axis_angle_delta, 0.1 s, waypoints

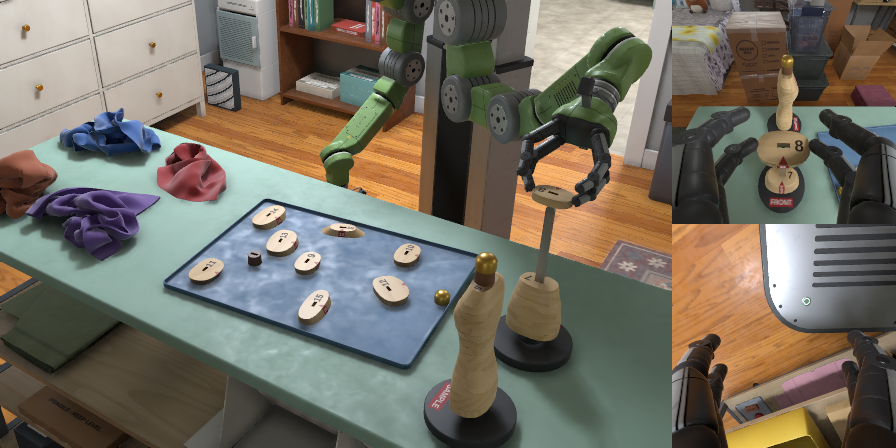R 179 -182 447, 0 0 -100, 0 100 0, 126, tips 18 -74 147, 18 74 147, -18 74 147, -18 -74 147. L 342 722 1089, 79 35 -50, 40 -92 0, 71, tips 18 44 147, 18 -43 147, -18 -36 146, -18 36 146. Base. Camera 1110 1413 1627, -43 -74 -52, -86 51 -1

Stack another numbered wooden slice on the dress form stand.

right position: 0.0 -0.1 0.0; rotation: 0.99 -0.16 0.02 0.1; thumb: 0.0 0.0 0.0; ring: 0.0 0.0 0.0
left position: 0.0 0.0 -1.0; rotation: 0.01 -0.02 -1.00 0.8; gripper: 7.1; thumb: 0.0 0.0 0.0; index: 0.0 0.0 0.0; middle: 0.0 1.0 -0.1; ring: 0.0 -1.0 -0.2
base: 0.0 0.0 0.0
